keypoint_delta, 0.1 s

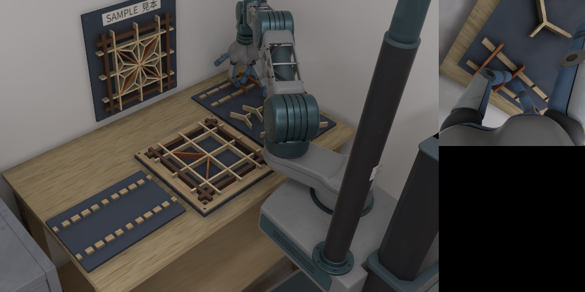R 115 916 1455, -3 100 3, -73 0 -69, 9, tips 0 -14 158, 129 0 133, 0 14 158, -121 0 140. Base. Camera 1759, 3 64 77, 100 -5 0

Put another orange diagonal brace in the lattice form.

R500506500504500503498500497t500499500i500500500m500500500r500500500 B500500500
